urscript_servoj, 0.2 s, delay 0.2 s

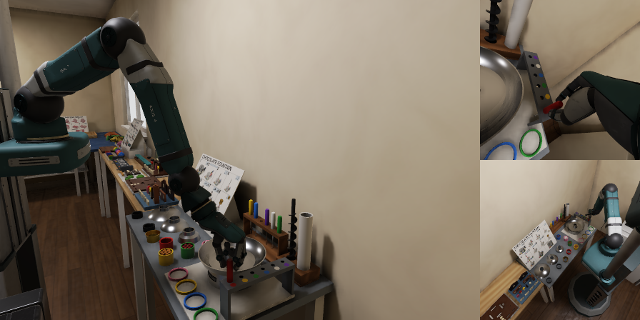R joints 39 59 103 -18 -1, 507 -346 155, -1 0 -100, 78 -63 -1, 9, tips 16 30 124, 16 64 125, 7 45 63. Torso joints 842. Base. Camera 325 -962 564, 31 92 -22, 95 -32 0
servoj([0.6846, 1.0225, 1.8028, -0.3156, -0.0089])
rq_move(231)
set_thumb([0.016, 0.030, 0.124])
set_index([0.016, 0.064, 0.125])
set_middle([0.007, 0.045, 0.063])
set_torso([0.842])
set_base([0.000, 0.000, 0.0000])

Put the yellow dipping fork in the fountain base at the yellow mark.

servoj([0.6800, 0.8837, 1.8727, -0.2479, -0.0087])
rq_move(209)
set_thumb([0.015, 0.023, 0.124])
set_index([0.015, 0.070, 0.125])
set_middle([0.007, 0.043, 0.072])
set_base([0.000, 0.000, -0.0002])
